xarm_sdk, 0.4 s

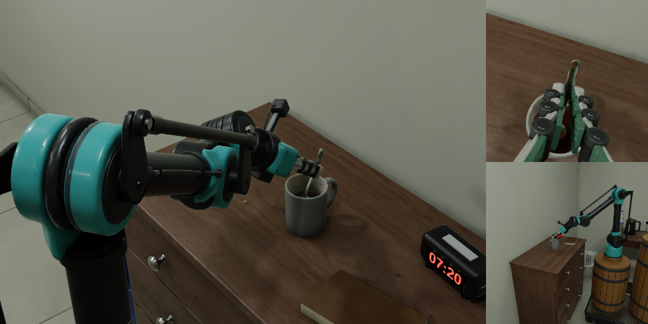R 766 232 130, 76 9 -64, 11 -99 0, 7. Camera -15 -638 988, 48 66 -58, 80 -60 -3
arm.set_servo_cartesian([765.8, 232.4, 130.3, -180.0, -50.3, 6.5])
arm.set_gripper_position(49)

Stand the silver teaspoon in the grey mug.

arm.set_servo_cartesian([762.1, 231.5, 107.1, -180.0, -50.0, 6.5])
arm.set_gripper_position(2)
